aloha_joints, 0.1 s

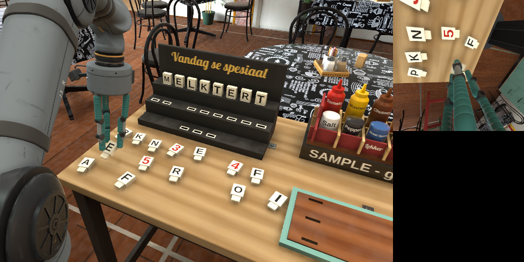R joints 5 -30 50 70 -18 85 31, 567 190 73, -23 2 -97, -54 -84 11, 35. Torso joints 712. Base. Camera 153 -252 511, 74 35 -58, 43 -90 1
[0.085, -0.524, 0.879, 1.215, -0.306, 1.487, 0.536, 0.28, 0.712, 0.000, 0.000, 0.000]

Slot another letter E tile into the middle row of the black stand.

[0.147, -0.646, 0.774, 1.272, -0.345, 1.268, 0.712, 0.21, 0.712, 0.000, 0.000, 0.000]
